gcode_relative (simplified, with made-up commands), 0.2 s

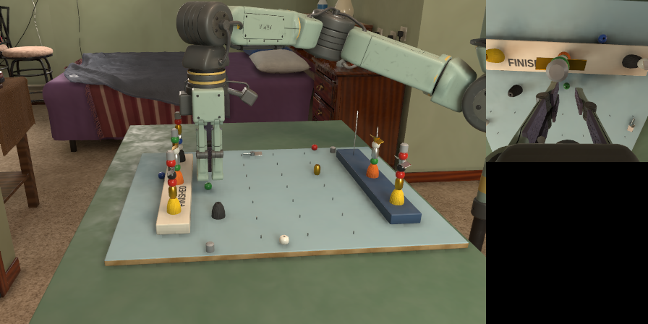R 775 41 55, 0 0 -100, 4 -100 0, 28. Base. Camera 774 783 355, -7 -93 -37, -100 8 0

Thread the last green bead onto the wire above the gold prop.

G91 G1 X-1.7 Y0.7 Z-11.9 A0.2 B-0.2 C-1.6 S28.4
